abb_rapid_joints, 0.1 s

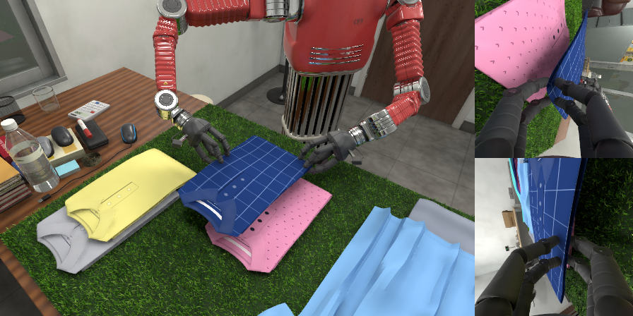R joints 118 86 -146 87 -2 43 -111, 505 -470 109, 58 67 -46, -30 -35 -89, 4, tips 19 2 143, 18 22 146, -18 24 146, -18 4 140. L joints 49 1 -54 74 -105 49 -45, 542 -229 92, 10 -89 -45, 4 -44 90, 4, tips 18 7 146, 18 -13 147, -18 -11 146, -18 9 145. Torso joints 393. Camera 1157 -512 692, -74 9 -67, 13 99 0
T_ROB_R: MoveAbsJ [118.1,85.8,-146.4,86.9,-2.0,43.1,-110.5], vmax, fine, tool0;
T_ROB_R: g_MoveTo 3.7;
T_ROB_R: Set_thumb [18.9,1.9,142.8];
T_ROB_R: Set_index [18.4,21.6,146.0];
T_ROB_R: Set_middle [-18.4,24.0,145.6];
T_ROB_R: Set_ring [-18.4,4.3,139.8];
T_ROB_L: MoveAbsJ [49.3,1.2,-53.8,74.0,-104.8,48.8,-44.5], vmax, fine, tool0;
T_ROB_L: g_MoveTo 3.6;
T_ROB_L: Set_thumb [18.2,6.9,145.5];
T_ROB_L: Set_index [18.4,-12.7,146.8];
T_ROB_L: Set_middle [-18.4,-11.3,146.1];
T_ROB_L: Set_ring [-18.4,8.6,145.4];
Set_torso [393.2];

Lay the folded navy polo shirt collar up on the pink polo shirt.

T_ROB_R: MoveAbsJ [102.6,79.9,-131.9,84.2,-0.3,40.1,-111.2], vmax, fine, tool0;
T_ROB_R: g_MoveTo 0.0;
T_ROB_R: Set_thumb [17.9,9.3,138.8];
T_ROB_R: Set_index [18.4,-4.8,134.7];
T_ROB_R: Set_middle [-18.4,6.5,138.4];
T_ROB_R: Set_ring [-18.4,21.4,127.9];
T_ROB_L: MoveAbsJ [50.3,1.7,-51.8,69.2,-101.2,49.6,-50.7], vmax, fine, tool0;
T_ROB_L: g_MoveTo 0.0;
T_ROB_L: Set_thumb [18.2,-11.2,135.3];
T_ROB_L: Set_index [18.4,16.8,130.1];
T_ROB_L: Set_middle [-18.4,15.8,131.3];
T_ROB_L: Set_ring [-18.4,-17.7,130.7];
